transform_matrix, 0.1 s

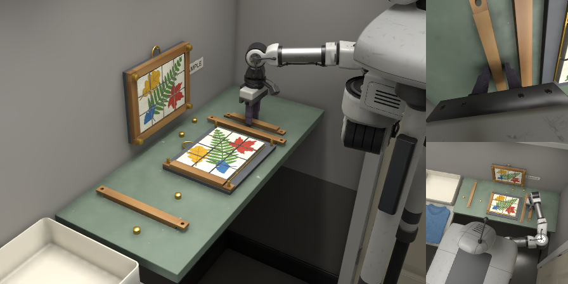R 687 -222 23, 0 1 -100, -5 100 1, 34. Base. Camera -57 1033 827, 50 -69 -53, -81 -59 2
matrix: -0.999 -0.050 0.000 0.687 -0.050 0.999 0.011 -0.222 0.000 0.011 -1.000 0.023; gripper: 0.034
base: 0.000 0.000 0.000

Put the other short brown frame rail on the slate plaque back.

matrix: -0.999 -0.050 0.001 0.687 -0.050 0.999 0.011 -0.222 -0.001 0.011 -1.000 0.023; gripper: 0.013
